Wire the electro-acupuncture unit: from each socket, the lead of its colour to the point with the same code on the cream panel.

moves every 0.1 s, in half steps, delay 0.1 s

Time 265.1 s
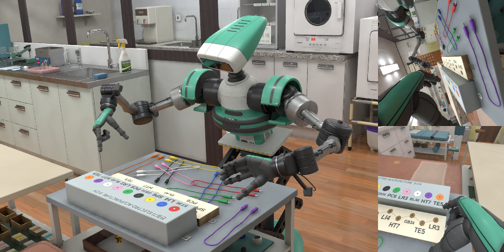C516 R426628641546583468426516434072t515488623i516606624m506543575r490540566l479539559e438626746 L524631540412543479524500403096t515512623i521394624m504394625r487393622l472396602e613614596

R656532352492486494500e512508387
R668526370492484499500e517500390
R673520388492484503500e522490394
R673518407492484508500e526482400
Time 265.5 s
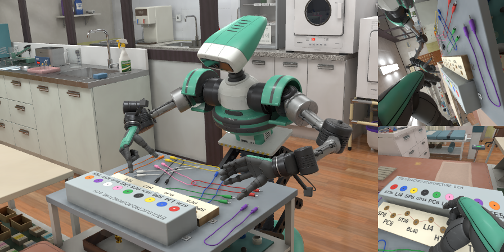C516 R458636610553579470434516426072t515488623i516606624m506543575r490540566l479539559e440628721 L524631540412543479524500403096t515512623i521394624m504394625r487393622l472396602e613614596

R667518426493482510500e529476408
R653518444493482510500e531474420
R637520461493484510500e531474433
R618520475493486510500e531476444
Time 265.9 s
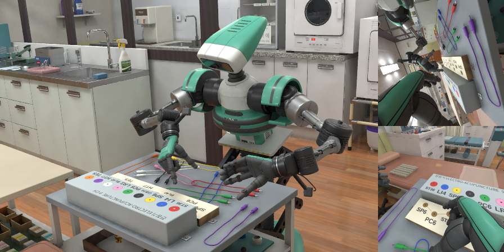C516 R494640593552581474444509418072t515488623i516606624m506543575r490540566l479539559e447623700 L524631540412543479524500403096t515512623i521394624m504394625r487393622l472396602e613614596

R599518484493488510500e527478453
R578516490494490508500e522482464
R556514496498492506500e517486475
R534506497498494504500e511490485
